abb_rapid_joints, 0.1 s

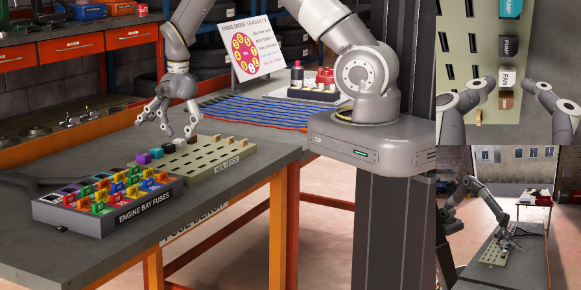R joints 63 41 -20 94 4 54 -37, 187 -583 49, 1 -3 -100, 37 -93 3, 38, tips 0 -31 176, 30 125 157, 0 29 178, -30 125 157. Torso joints 773. Base. Camera 1146 989 563, -55 -79 -29, -82 58 -2
MoveAbsJ [63.1,40.7,-20.0,94.4,4.0,53.8,-36.9], vmax, fine, tool0;
g_MoveTo 37.5;
Set_thumb [0.0,-31.4,175.9];
Set_index [30.3,124.7,156.7];
Set_middle [0.0,29.4,178.3];
Set_ring [-30.3,124.8,156.6];
Set_torso [773.1];
Set_base [0.0,0.0,0.0];

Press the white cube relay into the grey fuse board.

MoveAbsJ [64.0,41.7,-19.2,94.9,5.4,51.7,-37.6], vmax, fine, tool0;
g_MoveTo 37.4;
Set_thumb [0.0,-32.1,175.8];
Set_index [30.3,124.6,156.8];
Set_middle [0.0,29.3,178.3];
Set_ring [-30.3,124.9,156.5];
